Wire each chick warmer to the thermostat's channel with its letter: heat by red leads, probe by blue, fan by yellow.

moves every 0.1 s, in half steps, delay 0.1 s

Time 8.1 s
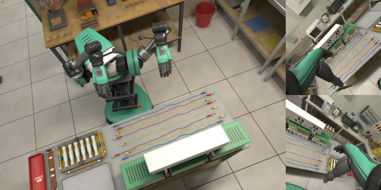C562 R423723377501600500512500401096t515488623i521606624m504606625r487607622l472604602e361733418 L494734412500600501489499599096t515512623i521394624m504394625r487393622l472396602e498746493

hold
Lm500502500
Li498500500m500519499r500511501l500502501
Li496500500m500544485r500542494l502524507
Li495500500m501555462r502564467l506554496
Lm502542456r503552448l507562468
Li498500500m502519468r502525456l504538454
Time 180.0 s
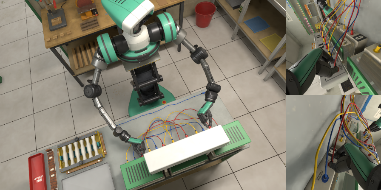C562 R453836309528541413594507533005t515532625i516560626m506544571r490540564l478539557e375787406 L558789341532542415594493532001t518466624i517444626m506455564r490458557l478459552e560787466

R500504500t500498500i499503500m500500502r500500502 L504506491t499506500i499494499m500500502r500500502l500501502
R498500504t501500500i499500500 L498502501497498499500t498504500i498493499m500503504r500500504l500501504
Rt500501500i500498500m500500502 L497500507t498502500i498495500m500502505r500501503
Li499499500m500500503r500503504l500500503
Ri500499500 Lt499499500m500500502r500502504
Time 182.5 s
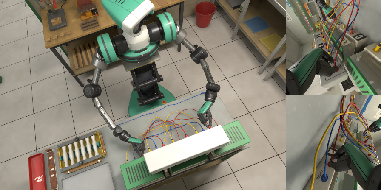C562 R453835310528541413594508534000t516537624i517554626m506543568r490540561l479540555e374787407 L559789341533541415594493533000t517462624i517445625m507456569r491460561l479460555e560787467

Ri501492497m500501498r500501498
Rt500509497m500501498r500501498l500501498 Lm500500497r500499499l500499498
Rm500500498r500501498
hold
R501498483t500513496i502488496 L510504485m500500501r500499500l500500501
R499498494t501519494i503483493 L505504497m500500502r500499501
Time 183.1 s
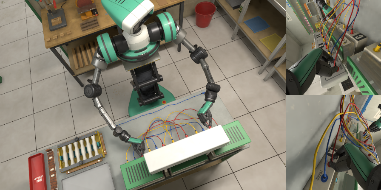C562 R453835309528541413594508534000t516537624i517553626m506544565r490542558l478541552e374787407 L559789341533541415594493533000t517462624i517445625m507456564r490459558l479459552e560787467

R497500502m500501499r500501499l500500499 L503502505m500500503r500500502l500501502
R496500505i501482492m500501498 L503502505t500492498i501508498
Rt501513495i497486493m500500499 L500500504t500493498i501506498m500500502
R501496506t501503498i496496497m500499504r500498503l500500501 L502500503t500500499i500501499m500501503r500500502l501501502
Rt501492500i496507500m500499508r499500505l501498506 L502500503t500506500i499494500m500500505r500502503l501502503
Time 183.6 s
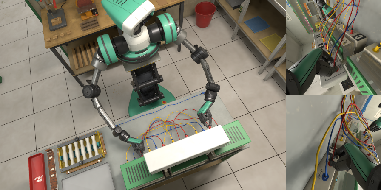C562 R452836310527541413594508533000t514541624i520551625m506545563r490543557l478541552e372787408 L559789342533541415594493533000t515461624i517444625m507456568r490459560l478460554e561788469

Rt500489501i498513501m500501508r500499505l501498504 Lt500509500i499492500m500500505r500502504l501502503
Rt500488501i498515501m500500506l500499503 Lt500509501i499492500m500500504r500501503l500501502
Rt500493501i497511501m500500504r500500502l500500502 Lt500505500i499496500l500500502
Rt500498500i498503500m500500501r500500502 Lr500499501
Ri499499500m500499501 Lr500499501
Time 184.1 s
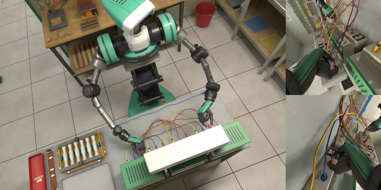C562 R452835311528541413594508533011t515529624i516566626m506544574r490542563l478539557e372786408 L559789343533541415594493533009t515471624i515436625m507457574r490461565l479462558e561788469

Rr500500502l500500502 Lr500499501l500499501
Re505512509
R501500502r500499501e511522514
Rr500499501l501500501e512526516
R501498502i500498500r500499501e511522514 L500498500
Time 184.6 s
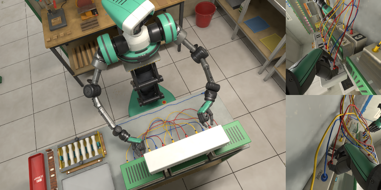C562 R452835310528541413594508533009t515530624i515564625m507543574r490541565l478539559e374790410 L559789342533541415594493533009t515471624i515436625m507457574r490460566l479461560e561788469

R499494503t501506499i501493499m500500499r500499500l501500499e504514511 L498494501t500496499i501505499m499500499l500500499
R498488504502502499500t500501500i500498500m500501500r500499500l500499500e493500504 L497488507t500500501i500501500m499500500l501500500
R496480509502504499500t501507498i501493498m500500499r500500499l500500499 L494482517t500498500i500502500
R493474516505510501500t499498501i499503501m500500501r500500501l500500501 L491476531t501493498i501507498m500500498r500500498l500500498
R494470525512516500500 L489472544t500499500i500501500m500500501r499500500l499500500
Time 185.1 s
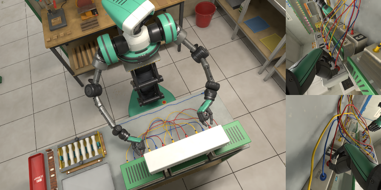C562 R452832312526542413595507531002t516534623i516558624m507543574r490540565l479539559e370789411 L558786345533541415594493534007t515469624i516438625m506457574r490460566l479461559e562787472

R493470532516520500500t499496501r500500501e459458497 L491474555501496502500t500501501i500498501r500500501l500500501
R495474535518520499500i500502500 L497480558501492502500
R494476534518522499500 L503486559499488503500
R490478534518528499500 L512498563499480503500t500501500
R484480535518532499500 L520508565499474503500
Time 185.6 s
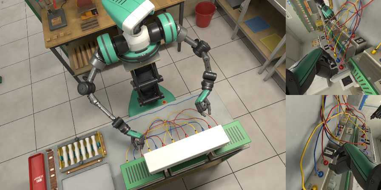C562 R449825321507556417599504511007t515531624i515563625m507543575r490540566l479539560e363785414 L558781361541541419590495543006t515469625i516438626m506457575r490459566l479461560e566787487

R476484538515534498500 L521520567500470504500
R469490537511536498500 L518530566500468504500
R461500540504536500500 L515540563500466504500e464540561
R457506542500538500500e495534554 L512548563500464504500
R455508541500538500500e500534558 L507554563502464503500
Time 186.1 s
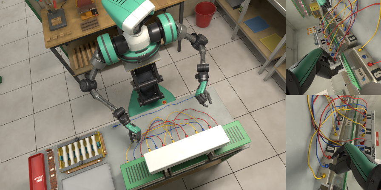C562 R441824331485562423598503483007t515531624i515563625m507543575r490540566l479539560e361794427 L563789377559543432576498565007t515469624i516438626m506457575r490459566l479461560e560794504

R455506541499538498500e505534560 L506554561502464503500
R453508542498538501500 L506556561500462504500
R453510542498538501500 L506556561500462504500
R455508541498538501500 L506556561502464503500
R455510541500538500500 L506556561502464503500
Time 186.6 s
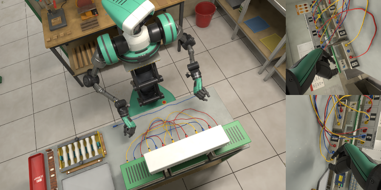C562 R427825342460561432587501450007t515531624i515563625m507543575r490540566l479539560e363802442 L566803395576546454552500586007t515469624i516438626m506457575r490459566l479461560e539806517

R455510541500538500500 L505558560500462504500
R456510540498538501500 L506556557500464504500
R458510539498538501500 L505556551502464503500
R460512538498538501500 L506556545502464503500e427506511
R463518531499538503500 L505556536500464504500e459502506
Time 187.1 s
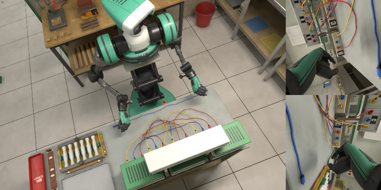C562 R414827353439560448564499423007t515531624i515563625m507543575r490540566l479539560e369807455 L567818411585549481521501598007t515469624i516438626m506457575r490459566l479461560e514810524

R468522524499536505500 L506554529500464504500e478502499
R474524518498536508500 L507552524500466504500e481506488
R477524516498536508500 L507548519500466504500e484508481
R479524512498532508500 L505544516502470503500e495508480
R483522510498526508500 L505536513502474503500e506506483
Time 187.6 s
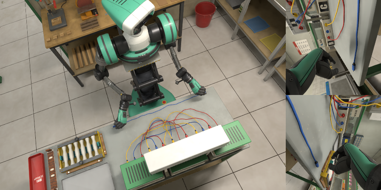C562 R405832360423556470535499407007t515531624i515563625m507543575r490540566l479539560e378812459 L569832420585552509489501599007t515469624i516438626m506457575r490459566l479461560e510811521

R488516507499520505500 L503526510499482503500e510504489
R491508505499512503500 L502516508499488503500e510502494
R495504503501506502500 L502508503e507500496
R498502501 Le503500498
L500500500
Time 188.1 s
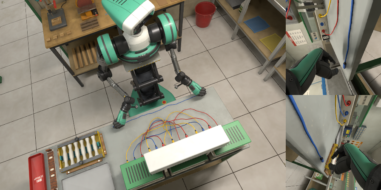C562 R402835362418553481523500403007t515531624i515563625m507543575r490540566l479539560e382813458 L570837422582553519477500597007t515469624i516438626m506457575r490459566l479461560e512812519

hold
hold
R498510504500494500500 L499510503500492500500e500502493
R495524508500488500500 L499522505500484500500e502504485
R493536509500486500500 L499532505500482500500e509506483
R495540508500488500500 L498538504502484499500e517504485
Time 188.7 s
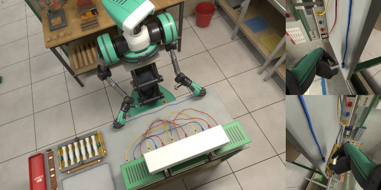C562 R402839363419553476528500404007t515531624i515563625m507543575r490540566l479539560e378811461 L570840423581553525470500595007t515469624i516438626m506457575r490459566l479461560e513813517

R498532504 L499532503e521502492
R501520502 L500520500e520498498
L501512502e513498502
hold
R500502500 Li499499500
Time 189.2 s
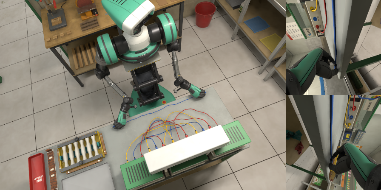C562 R401844363420553473532500405008t514531624i515563625m507543575r490540566l479539560e377811462 L570845424580552530465500594007t514469624i516438626m506457575r490459566l479461560e517813516

Rt501502500i501497500 Lt501497500i500503500
Rt501505500i501495500 Lt501495500i501506500
Ri501495500 Li501506500
Ri501493500 Lt501495500i501507499
Rt500504500i501493499 Lt501495500i501508499
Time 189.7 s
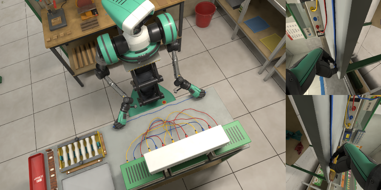C562 R401844363420553473532499405002t515535624i515560627m507543575r490540566l479539560e377811462 L570845424580552530465500594001t514465625i515441626m506457575r490459566l479461560e517813516

Rt500504500i501492499 Lt501498500i501505499
Rt500501499i501494498 Lt501494498i501510497m500500498r500500498l500500498
Rt501505498i502489497m500500498r500500498l500500499 Lt502489496i503514495m500500497r500500497l500500497
Rt502510496i503485495m500500497r500500497l501500497 Lt502487495i503515494m500500497l501500497
Rt502513496i503484495m500500497 Lt502486495i503516494m500500497r500500497l501500497
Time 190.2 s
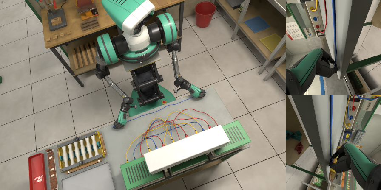C562 R401844363420553472532499405000t515535624i516558626m507543573r490540565l479539559e377811462 L570845424580552530465500594000t515464624i516442626m506457572r490460564l479461557e517813516

Rm500500497r500500497l501500497 Lm500500497r500500497
Rt501512496m500500497r500500497l501500497 Lt501488496m500500497l500500498
Rm500500497r500500497 Lm500500497r499500497l500500498
Rm500500497r500500497l500500498
Ri502484494m500500497r500500497l500500498 Lt502488496m500500497r500500497l500499498
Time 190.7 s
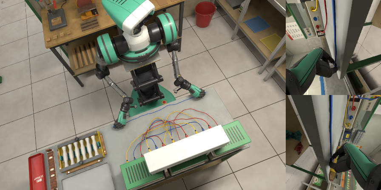C562 R401844363420553472532499405000t515536624i516558627m507544568r490540560l479539555e377811462 L570845424580552530465500594000t515463624i516442626m506456568r490460560l479461554e517813516

Rt501514495i503482493m500500497l500500498 Lt502485495i503518493m500500497r500499497l500499498
Rt501515495i503481492m500500497r500501498l500501498 L498504501t502484494i503520492e538494501
Rt502516494m500500497 Lm500500497l500499498e574486500
Rr499501499l500501499 L498504501t503483494m500499498r500499499e589478496
Rm500501498r499501499l500501499 Lm500499498l500499499e588474492
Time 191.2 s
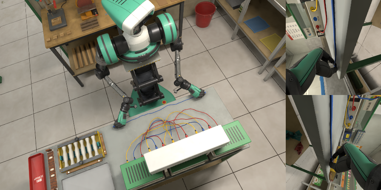C562 R401844363420553473532499405000t515536624i516557626m507544564r490541557l479540552e377811462 L570845424580552530465501594000t514463624i516442626m506456564r490459557l478459551e529810516

Le585472486
L498506501r499499499e579470481
Rr500501499l500501499 L497506499500500504500e574466477
Le568462473
Le563462469
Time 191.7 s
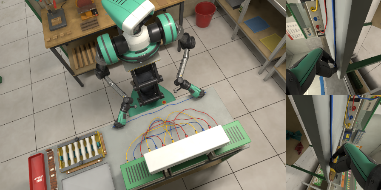C562 R401844363420553473532499405000t515537624i516558626m507545563r490542556l478542551e377811462 L570845424580552530465501594000t514463624i516442626m506455563r489458556l478459551e550802511

L497508502e558464468
Le551464468
Le545464466
R500502500 L497506502504500502500e535468470
R500496500 L497502502e520482483
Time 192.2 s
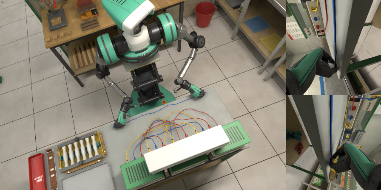C562 R401844363420553473532499405000t515537624i516557626m507545563r490542556l478542551e377811462 L570845424580552530465501593000t514463624i516442626m506455563r489458556l478459551e562792502

R502486499500498500500 L498496501502502503500
R507470496500496500500t501514495i503483493r500501500 L498484497501504502500
R517456490500492500500t501509497i502488496 L499474491501508502500t502485495i503518493r500499500
R530442480500486500500t501507498i502491497 L502468485500512500500t501490497i502513496m500500499
R542432473502480499500 L504466479500518500500t502493498i502510497
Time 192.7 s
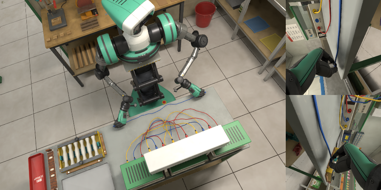C562 R405836361422553468538500407001t515535624i516557626m507545563r490543556l478542551e376811460 L570840422581553526470500595000t515464624i516443626m506455563r490457556l478459551e565789502

R552424467502474499500l500500501 L504464472500524500500m501500500
R559420462500470500500t501509497 L506462466500528500500t502492498m500500501
R561420461500468500500t501511497i501489497 L507464461500530500500
R561420461502468499500t501513496i501487496l501500500 L508468458500532500500
R560420460502468499500t501514495i502485494 L507474456500532500500t501490497i501511497
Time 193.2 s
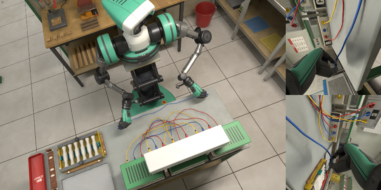C562 R421815350433554449561501421000t516536624i516557626m507545563r490543556l478542551e379811447 L572831412585553505495500600001t515465625i516443626m506455563r490457556l478459551e571780504

R562420459502468499500t501515495i503483494 L506478455500532500500t501488496i501512496
R560420460502470499500t501517494i503482493 L505482453500534500500t501486495i502514495
R560420460501470497500 L504484451498534501500t502485495i503516494m500500499
R560420460499468498500 L504486449498532501500t502483494i503517493
R562422463500468500500t502517494 L504488449500532500500t502482493i503519492
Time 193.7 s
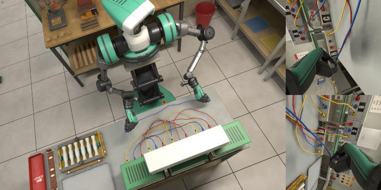C562 R438794339450555433581502441000t515536624i516557626m507545563r490543556l478542551e386808428 L573826398583553480524500597000t515464624i516443626m506455563r490457556l478459551e574774504

R565428468502468499500 L504488449500534500500
R568440478501468497500 L504488449500534500500t502482494
R578456493501468497500 L503488450500534500500
R585472510502470499500 L503490450500534500500
R593484524502470499500t501516495i503484494 L501494451499532503500
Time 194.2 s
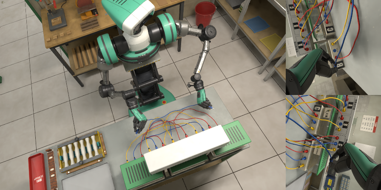C562 R458780334471556423594502466000t515536624i516557626m507545563r490543556l478542551e395802414 L574824383573553456552499585000t515464624i516444626m506455563r490457556l478459551e576771501

R598494532501468497500t501511497i502488496l500500499 L497498453499532503500
R600498536501468497500t500508498i501492497 L496504454500534500500
R599498534500468500500t501510497i502490496 L492510456500534500500
R598500532502468499500t501509497i502491497 L491512457498534501500
R595502523502468499500t501510497i502490497 L488514456498534501500
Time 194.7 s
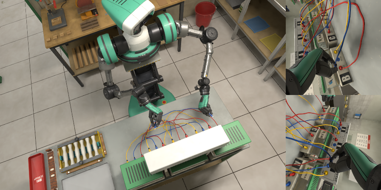C562 R485780342494557418600502494001t515535624i516557626m507545563r490543556l478542550e405799410 L571825370556553436575499566000t515464624i516444626m506455563r490457556l478459551e577769493

R588504503502468499500t501512496i501488496e531478477 L491516457500532500500
R579506481501468497500t501513496i502486495e515464463 L495516461500532500500
R569510456501470497500t501515495i502484494e514458461 L502514464500530500500
R556512441502470499500t502517494i503483493e519460465 L505514469503528501500t502484494i503516494
R544510441502472499500i503482493e514456466 L505512474503526501500t502488496i502512496
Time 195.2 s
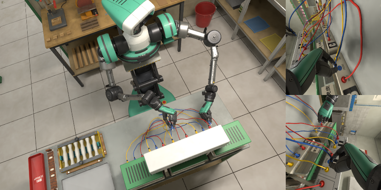C562 R507782336517558421598501522000t515536624i516557626m507545563r490543556l478542550e412791402 L570829358536553423591500542000t515464624i516444626m506455563r490457556l478459551e578757475

R530508449501478497500e501456467 L507512480502520499500t501491497i501508497
R515504463501486497500e497468476 L504508488502514499500i501509497
R504502479501492497500 L501504495501510502500m500500501
R499500491t502516494i503484494
Rt501511496i502490496 L500500500500500500500
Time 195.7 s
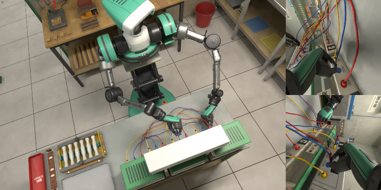C562 R512783328527559424594500533000t516536624i516557626m507545563r490543556l478542550e413784397 L571831355526554420595500531001t515464624i516443626m506455563r490457556l478459551e576755468

Rt500508498i501492498
Rl500500501
Ri501491497
hold
hold
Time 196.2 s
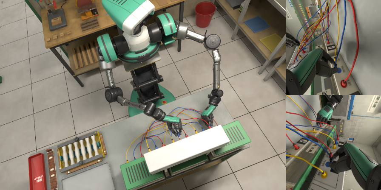C562 R512783328527559424594500533001t515535625i516557626m507545563r490543556l478542551e413784397 L571831355526553420595500531001t515464624i516443626m506455563r490457556l478459551e576756468

hold
hold
R502516496501500502500 L503512493503500501500
R506530490 L508524486505498501500
R507524489 L508520486
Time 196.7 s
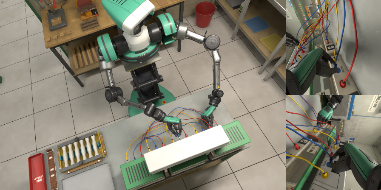C562 R512787326527559424594500533001t515535625i516557626m507545563r490543556l478542551e413784397 L572834353527555421595500532001t515464624i516443626m506455563r490457556l478459551e574757465

R504508491 L506506490
R503498493 L504498491
R501498495 L502498492
R503498493 L502498492
R502500492e498488492 L502500492
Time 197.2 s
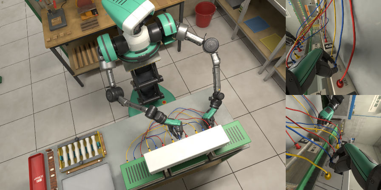C562 R513788325527559424594500533001t515535625i516557626m507545563r490543556l478542551e415783397 L572834351527556421595500532001t515464624i516443626m506455563r490457556l478459551e573758462

R502500492e494484490 L505498492
R500498493e494486490 L503500493
R501498497t501509497i501492498m500500501
Lt502490497i502511497
Lt502491497i502510497
